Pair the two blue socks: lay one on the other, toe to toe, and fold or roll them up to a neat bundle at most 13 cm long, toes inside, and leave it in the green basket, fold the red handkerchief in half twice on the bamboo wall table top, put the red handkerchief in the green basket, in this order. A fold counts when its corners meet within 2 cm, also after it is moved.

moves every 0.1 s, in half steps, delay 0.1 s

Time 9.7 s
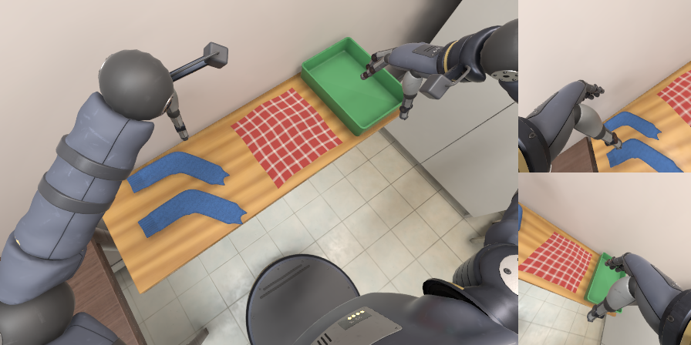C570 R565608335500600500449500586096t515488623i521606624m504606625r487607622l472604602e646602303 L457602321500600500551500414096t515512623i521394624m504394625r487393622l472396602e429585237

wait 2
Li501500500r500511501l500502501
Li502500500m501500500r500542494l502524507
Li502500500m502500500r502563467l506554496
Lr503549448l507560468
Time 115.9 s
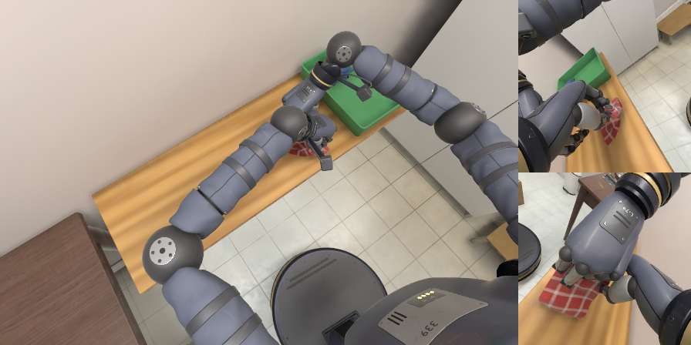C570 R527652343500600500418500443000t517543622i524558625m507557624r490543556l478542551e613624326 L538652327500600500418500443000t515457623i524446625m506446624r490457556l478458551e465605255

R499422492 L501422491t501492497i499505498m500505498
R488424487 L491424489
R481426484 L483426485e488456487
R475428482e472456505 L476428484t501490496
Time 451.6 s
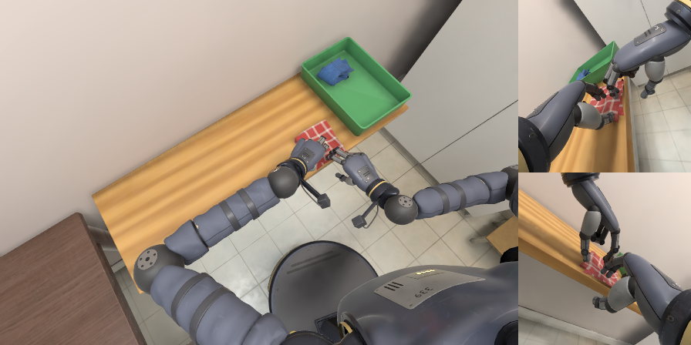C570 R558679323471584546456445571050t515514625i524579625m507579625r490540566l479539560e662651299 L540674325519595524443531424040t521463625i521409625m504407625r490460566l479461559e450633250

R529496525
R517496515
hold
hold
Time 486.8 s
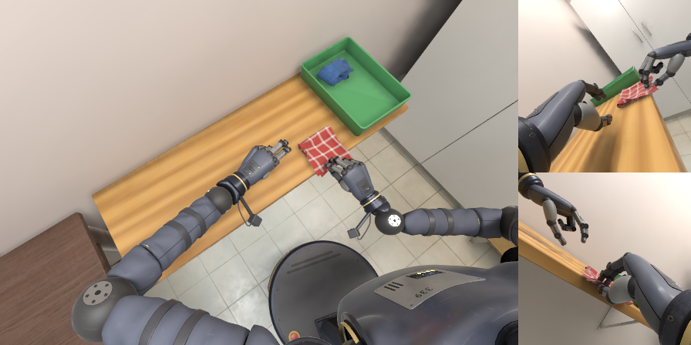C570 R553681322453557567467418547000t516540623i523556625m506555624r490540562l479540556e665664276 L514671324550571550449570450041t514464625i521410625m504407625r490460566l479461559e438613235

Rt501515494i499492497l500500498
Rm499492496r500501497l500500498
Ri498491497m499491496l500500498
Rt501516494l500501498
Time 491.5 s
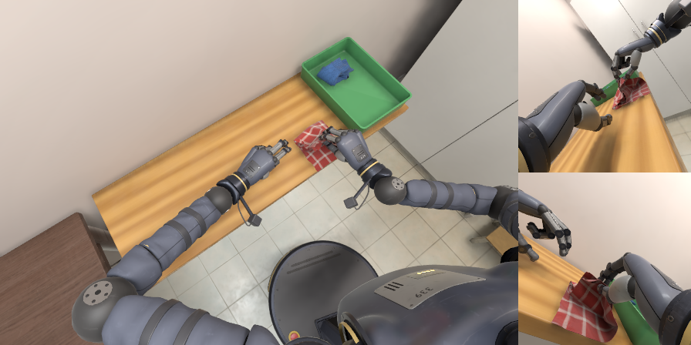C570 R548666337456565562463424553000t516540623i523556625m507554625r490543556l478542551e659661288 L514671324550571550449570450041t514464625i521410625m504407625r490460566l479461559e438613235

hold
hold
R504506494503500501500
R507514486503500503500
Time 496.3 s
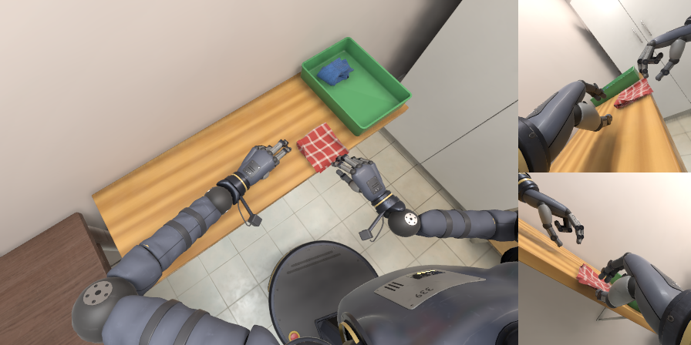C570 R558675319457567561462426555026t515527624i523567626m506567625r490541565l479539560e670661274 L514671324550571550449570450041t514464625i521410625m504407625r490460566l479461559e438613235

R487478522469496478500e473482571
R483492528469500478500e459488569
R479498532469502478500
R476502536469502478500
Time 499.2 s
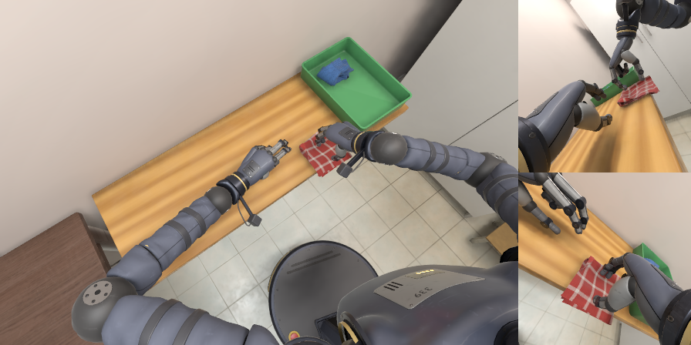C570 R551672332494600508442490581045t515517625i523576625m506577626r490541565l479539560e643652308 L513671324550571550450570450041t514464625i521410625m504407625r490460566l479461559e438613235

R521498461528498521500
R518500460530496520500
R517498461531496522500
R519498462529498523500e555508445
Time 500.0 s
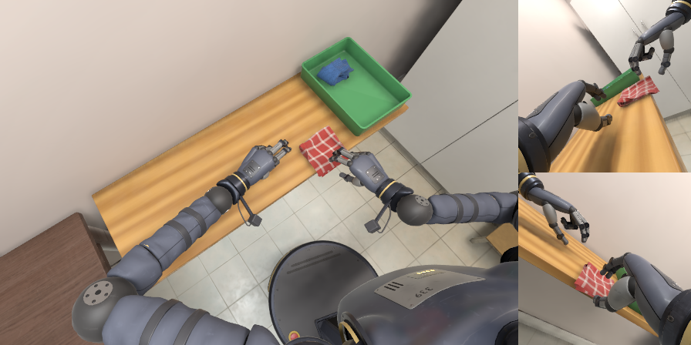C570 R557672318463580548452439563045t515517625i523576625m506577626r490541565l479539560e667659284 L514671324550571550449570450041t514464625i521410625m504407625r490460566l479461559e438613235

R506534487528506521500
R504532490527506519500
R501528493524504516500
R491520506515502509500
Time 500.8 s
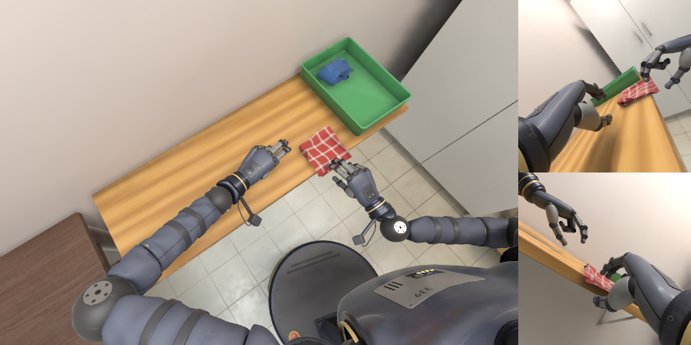C570 R556681318454558567467418548045t515517625i523576625m506577626r490541565l479539560e668665269 L514671324550571550449570450041t514464625i521410625m504407625r490460566l479461559e438613235

hold
hold
R492504507t500506500i500495500m500494500
R486506514t500513500i500488500m500487500
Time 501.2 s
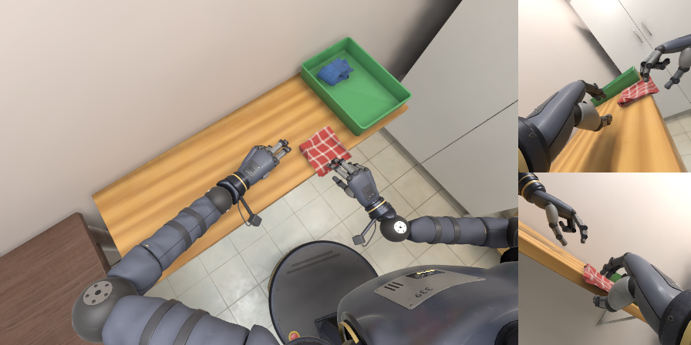C570 R556681318454558567467418548045t515517625i523576625m506577626r490541565l479539560e668665269 L514671324550571550449570450041t514464625i521410625m504407625r490460566l479461559e438613235

R485506517t500512500i500488500m500487500e484504515
R486506519t500512500i500487500m500487499
R488502518t500504499i500497500m500497499
R492498512t501515495i499492497m500492496r500500499l500500498
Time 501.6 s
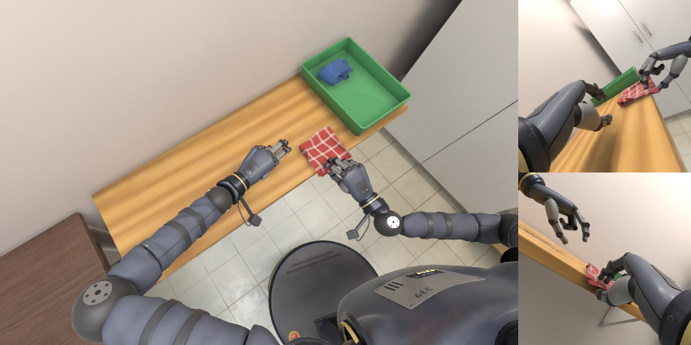C570 R553682322454558567467418548015t515532625i524561626m506561626r490541565l479539560e664666272 L514671324550571550449570450041t514464625i521410625m504407625r490460566l479461559e438613235

R496498506t500503500i500498500m500499500r500500501l501500500
R499498503t501511497i499493498m500494498r500500499l500500499
R502498499t502519492i498489496m499490496r500500497l500500498
R503498497t503526487i498485494m499486494l501500497
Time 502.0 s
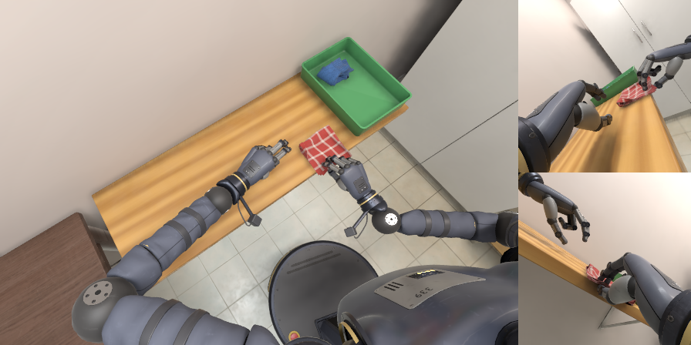C570 R552681323454558567467418548002t516540623i523557625m506557624r490541565l479539559e663666273 L514671324550571550449570450041t514464625i521410625m504407625r490460566l479461559e438613235

R503498497t502519492i498488496m499490496r500500497
R503498497r500500497l501501498
R503498497t502516493i498490496m499492496l500500498
R503498497t501512496i499491498m500494498r500500497l500500498
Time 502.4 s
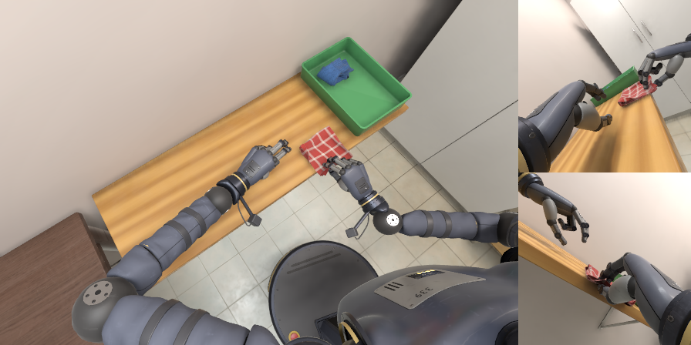C570 R553681322454558567467418548000t515540623i523556625m506555624r490541561l479540555e664666272 L514671324550571550449570450041t514464625i521410625m504407625r490460566l479461559e438613235

Rt501508497i499494498m500496498l500500498
R501500497t500505498m500497499r500501497l500501498
Rt500504499i500496499m500498500l500501498
R500500500t500502500i500497500l500501499
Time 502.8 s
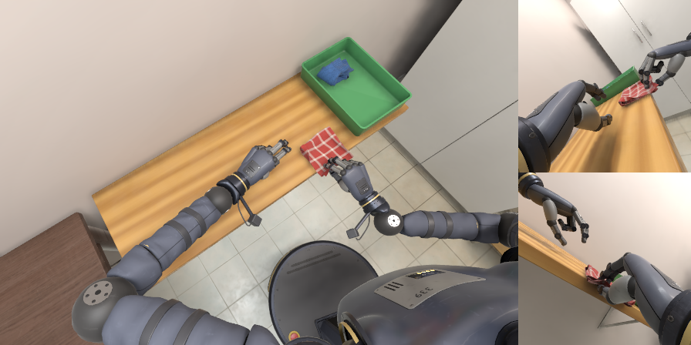C570 R553681322454558567467418548001t515539623i523555625m506555624r490541558l479540553e664666272 L514671324550571550449570450041t514464625i521410625m504407625r490460566l479461559e438613235

Rt500502500i500498500m500499500r499501501l500501501
Rt500501500r499500502l500500502
Rt500503499i500498499m500498499r500500503l501499503
Rt501511497i499494498m500495498
Rt502520492i498490496m500491496l501500500
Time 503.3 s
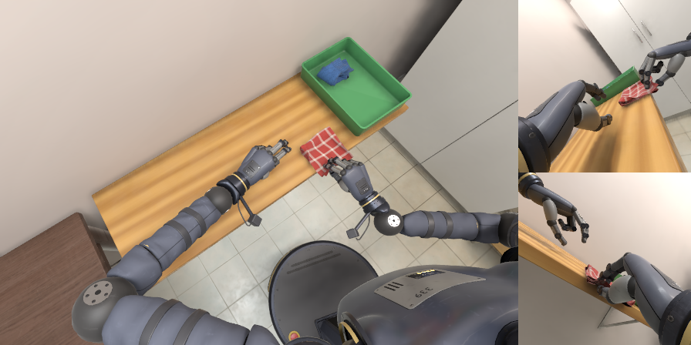C570 R553681322454558567467418548002t515538624i524554625m506555625r490541559l478541554e664666272 L514671324550571550449570450041t514464625i521410625m504407625r490460566l479461559e438613235

Rt503523490i497488495m499489495r500501498l500501498
Rt503524489i497487494m499489494
Rr500501497l500500498
Ri497487495l500501498
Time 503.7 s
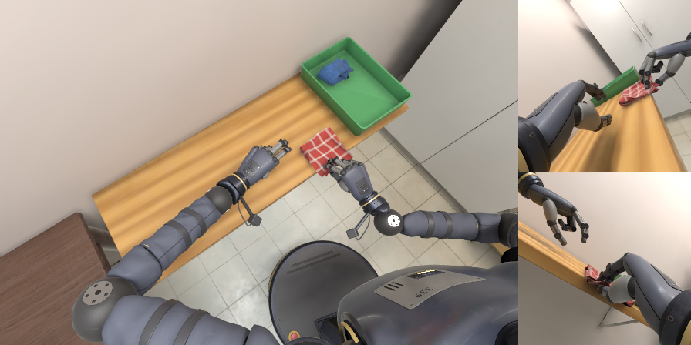C570 R553681322454558567467418548000t516539624i524554625m506554625r490542558l479541553e664666272 L514671324550571550449570450041t514464625i521410625m504407625r490460566l479461559e438613235

Rm499489494r499501498
hold
hold
R499484503497500497500m499489494
R497468508491500493500
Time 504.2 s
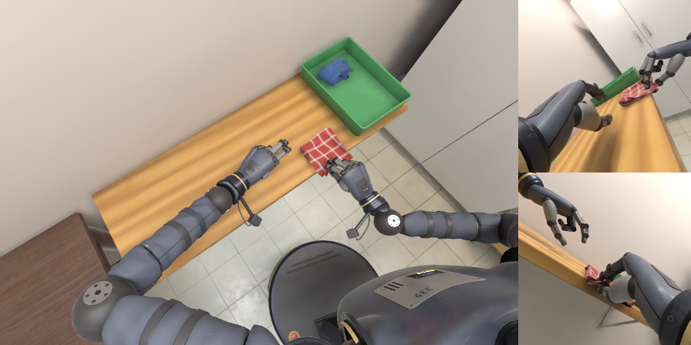C570 R553680322454558567467419548000t516539624i524554626m507554625r490543556l478542551e664666272 L514671324550571550449570450041t514464625i521410625m504407625r490460566l479461559e438613235

R494458513482500488500
R492456516477500486500
R491456515479500485500
R492460512481500486500e476488553
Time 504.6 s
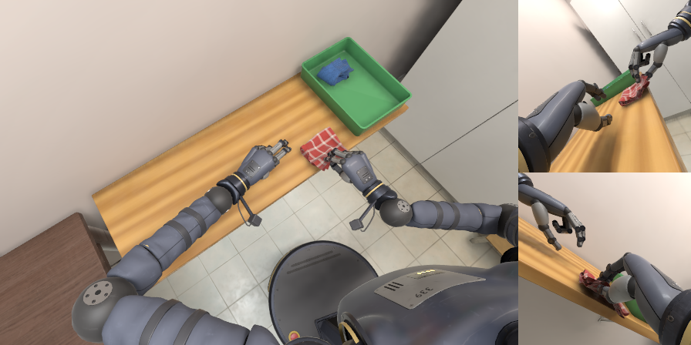C570 R552672325460571558460429558000t516539624i524554626m507553624r490543556l478542551e662665277 L514671324550571550449570450041t514464625i521410625m504407625r490460566l479461559e438613235

R494476507488498492500e485490536
Re494496513
hold
hold
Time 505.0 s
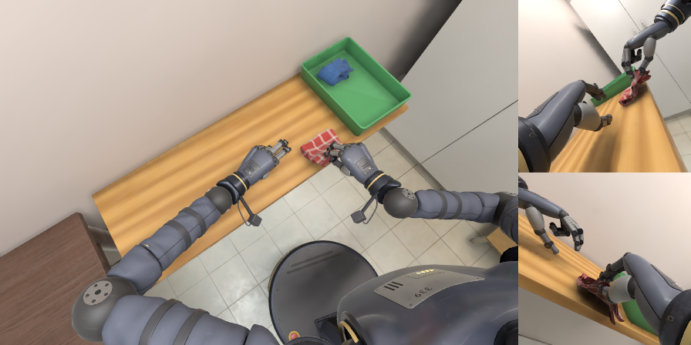C570 R551668326463577553456436563000t516539624i524554626m507553624r490543556l478542551e659663285 L514671324550571550449570450041t514464625i521410625m504407625r490460566l479461559e438613235

hold
R493482516491500495500
R486460534485500489500
R478450541481500486500
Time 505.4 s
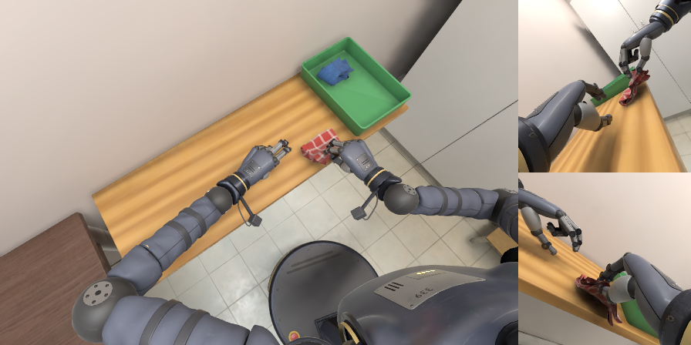C570 R550665328465580550455439565000t516539624i524554626m507553624r490543556l478542551e658663287 L514671324550571550449570450041t514464625i521410625m504407625r490460566l479461559e438613235

R479448543480500487500
R479444543480500487500
R482444542481500486500
R489438543482500488500e453450565
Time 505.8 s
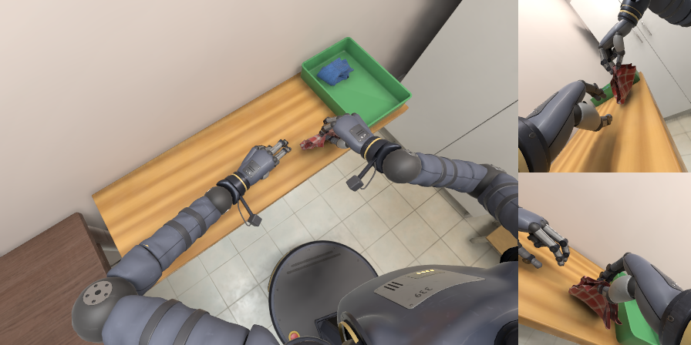C570 R546654337474589537449455573000t516539624i524554626m507553624r490543556l478542551e646657302 L514671324550571550449570450041t514464625i521410625m504407625r490460566l479461559e438613234

R497432545485500489500
R501426545487500490500
R506428547488500492500m498489495
R514440555489500494500
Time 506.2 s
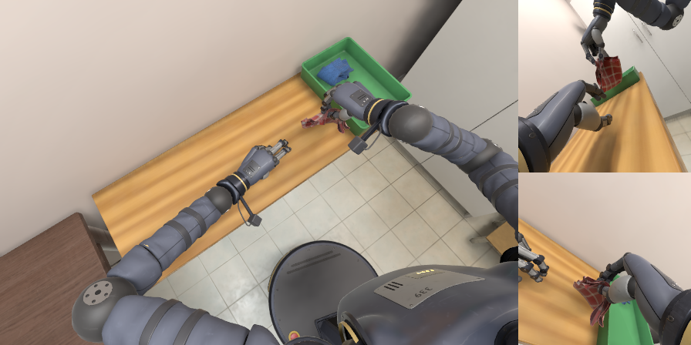C570 R545639347482595527446467578000t515539624i524554626m507553624r490543556l478542551e637646315 L514671324550571550449570450041t514464625i521410625m504407625r490460566l479461559e438613234

R522456565491500495500
R530476574494500496500i497487494
R536492578497500497500
R538500577497500497500
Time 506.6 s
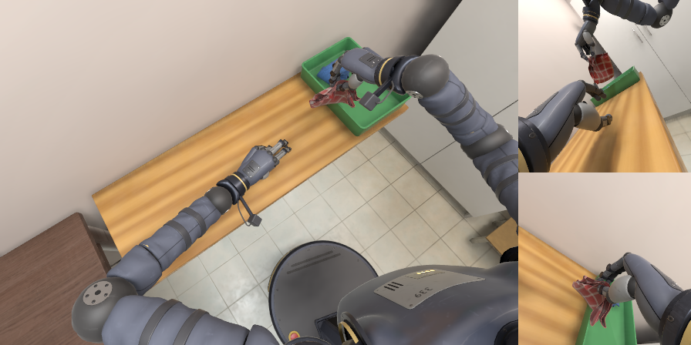C570 R551631361485597521445475579000t515539624i523554625m506553625r490543556l478542551e636637320 L514671324550571550449570450041t514464625i521410625m504407625r490460566l479461559e438613234

R538500577497500497500
R536500578497500497500
R538500577
R538500577497500499500
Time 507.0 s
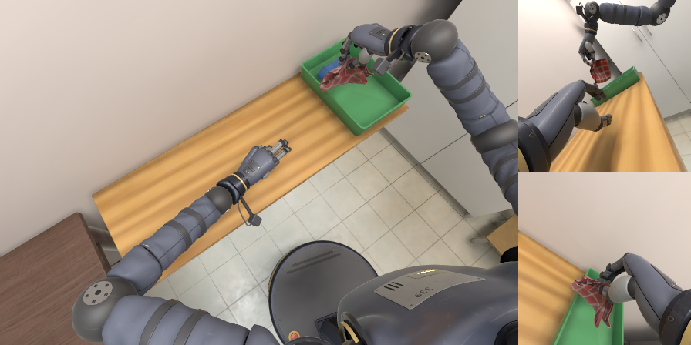C570 R559631379488598518444478580000t515539624i523554625m506553625r490543556l478542551e640633322 L514671324550571550449570450041t514464625i521410625m504407625r490460566l479461559e438613235

R538498577497500497500
R535500576
R534500573497500499500
R529500560497500499500
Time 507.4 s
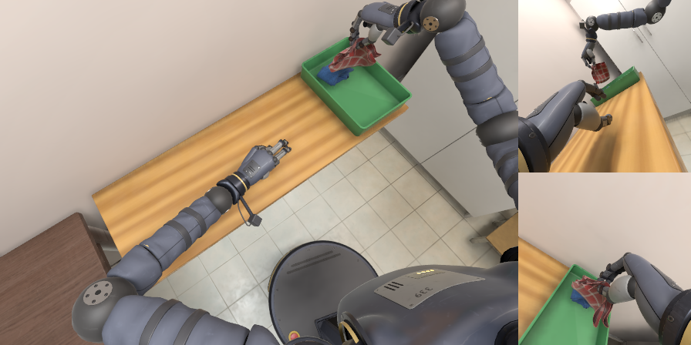C570 R567631396489598515443481580000t515539624i523554625m506553625r490543556l478542551e640629324 L514671324550571550449570450041t514464625i521410625m504407625r490460566l479461559e438613235

R521498541499502498500
R511498521
hold
hold
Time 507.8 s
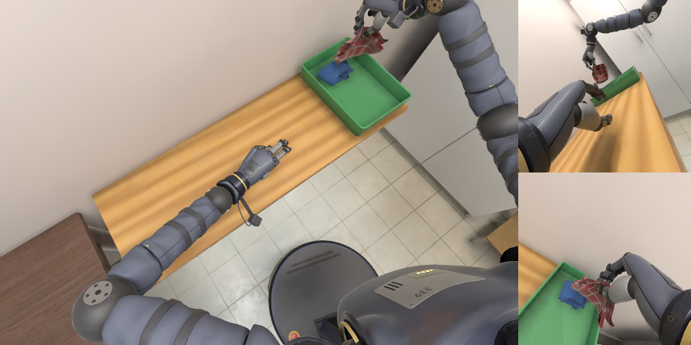C570 R571631403490599514444483581000t515539624i523554625m506553625r490543556l478542551e638625326 L514671324550571550449570450041t514464625i521410625m504407625r490460566l479461559e438613235

hold
hold
hold
hold
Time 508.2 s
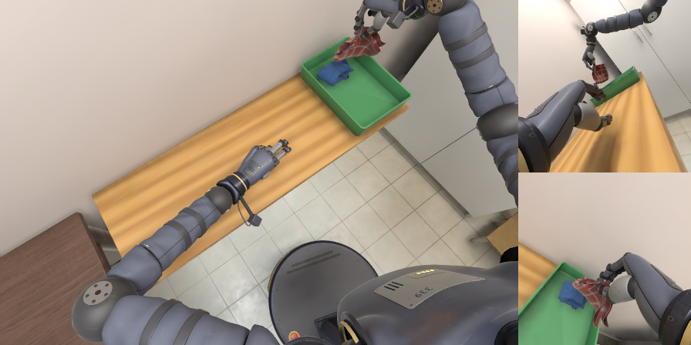C570 R571631403490598514444483581000t515539624i523554625m506553625r490543556l478542551e638625326 L514671324550571550449570450041t514464625i521410625m504407625r490460566l479461559e438613235

hold
hold
hold
hold
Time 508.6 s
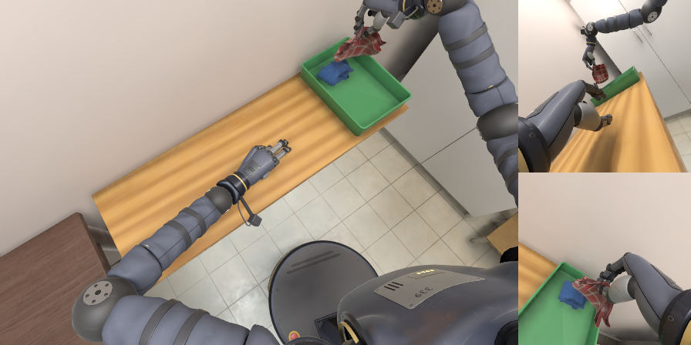C570 R571631403490598514444483581000t515539624i523554625m506553625r490543556l478542551e638625326 L514671324550571550449570450041t514464625i521410625m504407625r490460566l479461559e438613235

hold
hold
hold
hold
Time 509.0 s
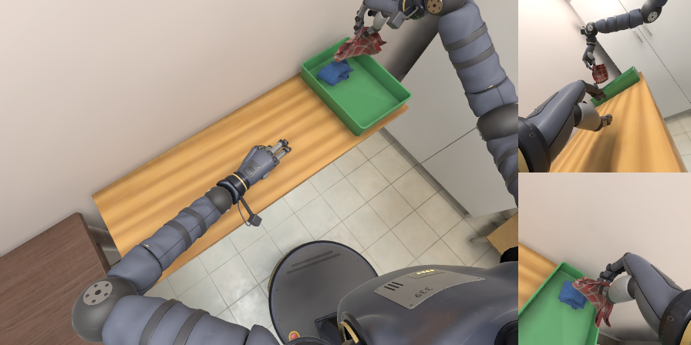C570 R571631403490598514444483581000t515539624i523554625m506553625r490543556l478542551e638625326 L514671324550571550449570450041t514464625i521410625m504407625r490460566l479461559e438613235

hold
R505524491500490500500
R508550484500480500500
R512566482500476500500
R513568480500474500500
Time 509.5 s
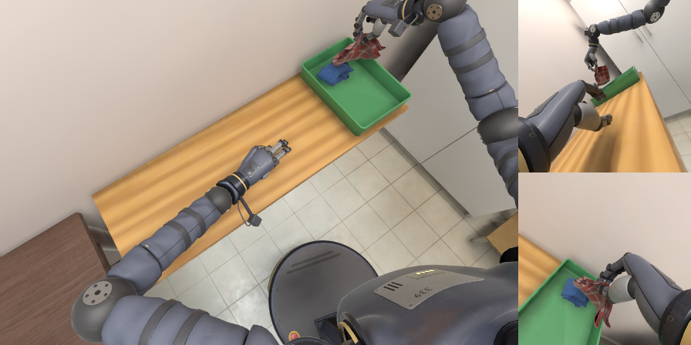C570 R572636401489599513438483577000t515539624i523554625m506553625r490543556l478542551e640628324 L513671324550571550449570450041t514464625i521410625m504407625r490460566l479461559e438613235

R514566475500474500500e532528478
R513560473501478502500e533526476
R516550470502492506500
R519542462505502507500
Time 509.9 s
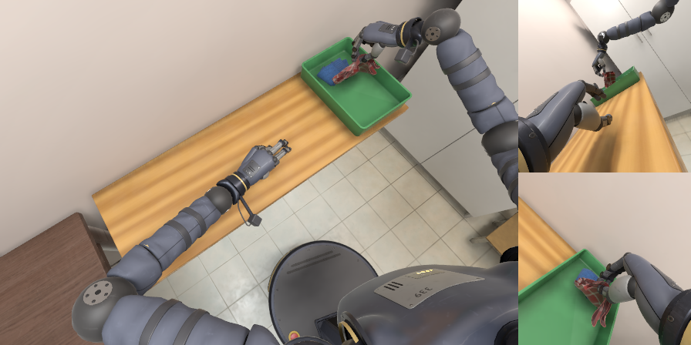C570 R575651396487598512425482564000t515539624i523554625m506553625r490543556l478542551e647635319 L514671324550571550449570450041t514464625i521410625m504407625r490460566l479461559e438613235

R520536459507508506500
R519534458506510509500
R518536460506510510500
R517536463507508508500
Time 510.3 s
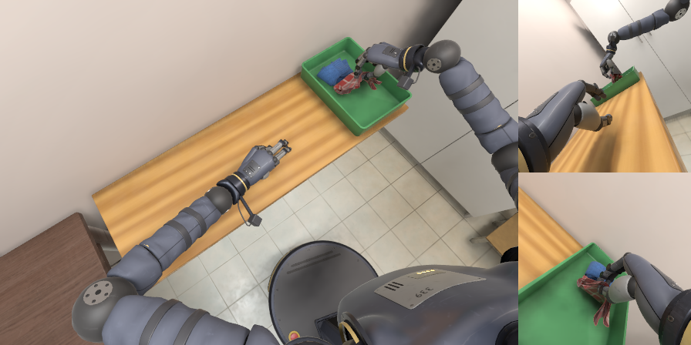C570 R579659388482597517429475566000t515539624i523554625m506553625r490543556l478542551e657643310 L514671324550571550449570450041t514464625i521410625m504407625r490460566l479461559e438613235

R516534465507508508500
R514530471507508508500
R508518482
hold
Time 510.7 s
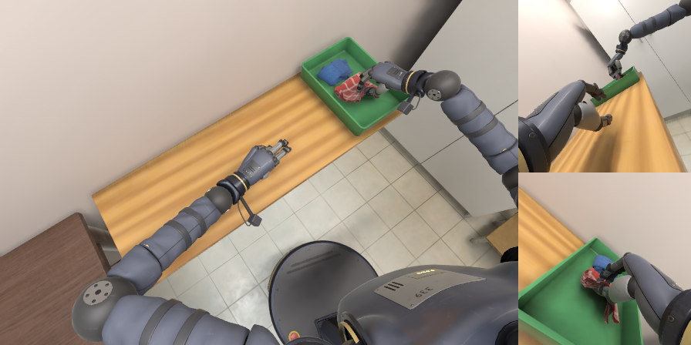C570 R582667380477594524435467569000t515539624i523554625m506553625r489543556l478542551e665648299 L514671324550571550449570450041t514464625i521410625m504407625r490460566l479461559e438613235

R498500501500500500500
hold
R500500500
hold
